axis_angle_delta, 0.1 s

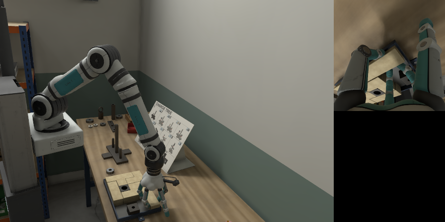R 346 -404 36, 0 1 -100, -97 23 0, 41, tips 0 -31 146, 96 -31 142, 16 22 146, -16 23 145, -90 -31 144. Base. Camera -177 -1129 797, 58 73 -35, 80 -60 7

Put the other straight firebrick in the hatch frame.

position: 0.0 0.0 0.0; rotation: 0.94 -0.28 -0.17 0.1; gripper: 2.7; thumb: 0.0 0.5 -0.2; index: 0.0 0.0 0.0; middle: -0.2 -0.4 -0.1; ring: 0.0 -0.4 -0.1; little: 0.0 0.1 0.0
